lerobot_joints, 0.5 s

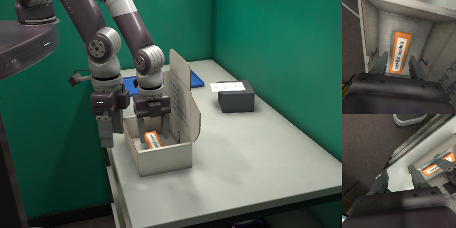R joints 0 28 43 83 0 27 -1, 449 -189 141, -1 0 -100, -2 100 0, 60. L joints -26 64 19 62 0 34 -34, 500 -24 57, 0 0 -100, 87 50 0, 57. Torso joints 827. Base. Camera 796 -954 585, -23 87 -43, 97 24 -4
{"right_j1.pos": -0.1, "right_j2.pos": 27.6, "right_j3.pos": 42.7, "right_j4.pos": 82.9, "right_j5.pos": -0.2, "right_j6.pos": 27.2, "right_j7.pos": -0.6, "right_grip.pos": 64, "left_j1.pos": -26.0, "left_j2.pos": 63.9, "left_j3.pos": 19.2, "left_j4.pos": 62.4, "left_j5.pos": -0.4, "left_j6.pos": 34.4, "left_j7.pos": -33.9, "left_grip.pos": 61, "t1.pos": 827.0, "forward.pos": 0.0, "left.pos": 0.0, "turn_left.pos": 0.0}

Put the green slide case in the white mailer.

{"right_j1.pos": -0.1, "right_j2.pos": 27.6, "right_j3.pos": 42.7, "right_j4.pos": 82.8, "right_j5.pos": -0.2, "right_j6.pos": 27.2, "right_j7.pos": -0.6, "right_grip.pos": 64, "left_j1.pos": -21.3, "left_j2.pos": 43.6, "left_j3.pos": 27.3, "left_j4.pos": 82.6, "left_j5.pos": -0.3, "left_j6.pos": 26.6, "left_j7.pos": -30.1, "left_grip.pos": 50, "t1.pos": 827.0, "forward.pos": 0.1, "left.pos": 0.0, "turn_left.pos": 0.0}
